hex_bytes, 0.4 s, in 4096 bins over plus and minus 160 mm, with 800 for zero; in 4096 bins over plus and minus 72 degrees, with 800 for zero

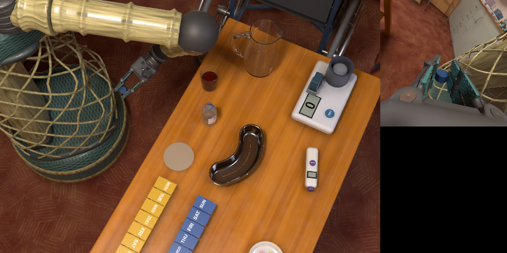R -307 1684 909, -72 50 -48, -68 -40 61, 26. Camera 2389, -3 91 41, 100 4 0

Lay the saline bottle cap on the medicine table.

B296E86478B58125A0C9F
